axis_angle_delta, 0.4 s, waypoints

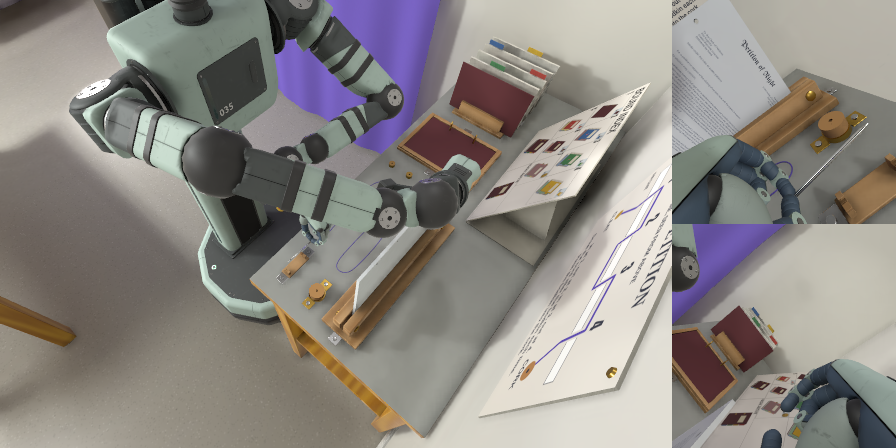R 566 126 1044, -1 34 -94, -7 94 34, 11, tips 14 23 91, 14 56 92, 5 36 62, -9 34 56. L 358 -46 805, 13 -27 -95, -99 -5 -12, 0, tips 14 -32 90, 17 -42 92, 5 -37 55, -9 -35 50. Base. Camera 678 -334 1620, -33 38 -86, 75 66 0

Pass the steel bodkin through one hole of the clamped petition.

right position: 0.0 0.1 0.0; gripper: 1.1; thumb: 0.0 0.0 0.0; index: 0.0 0.0 0.0; middle: 0.0 0.0 0.0; ring: 0.0 0.0 0.0
left position: 1.2 2.7 2.1; rotation: -0.91 0.28 0.30 17.8; thumb: 0.2 -1.1 -0.6; index: 0.2 1.0 -0.7; middle: 0.0 0.0 -0.1; ring: 0.0 0.0 -0.1
